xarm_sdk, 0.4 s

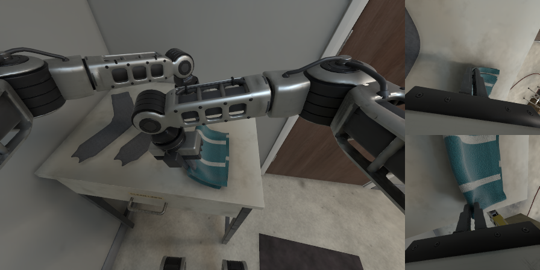R 347 50 199, 8 -25 -96, -9 -96 25, 9. L 533 33 199, 8 -25 -97, -9 -97 24, 5. Base. Head 3 49. Camera 118 4 587, 66 3 -75, 5 -100 0
right.set_servo_cartesian([346.6, 50.3, 199.2, 165.6, -5.7, -3.9])
right.set_gripper_position(68)
left.set_servo_cartesian([532.7, 33.0, 199.0, 166.0, -5.6, -3.9])
left.set_gripper_position(37)
base.move(0.0, 0.0, 0.0)
head.move(2.9, 48.7)

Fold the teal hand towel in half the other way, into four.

right.set_servo_cartesian([350.4, 93.0, 156.4, 163.9, -5.9, -3.9])
right.set_gripper_position(35)
left.set_servo_cartesian([536.4, 75.7, 156.7, 164.1, -5.7, -3.8])
left.set_gripper_position(53)
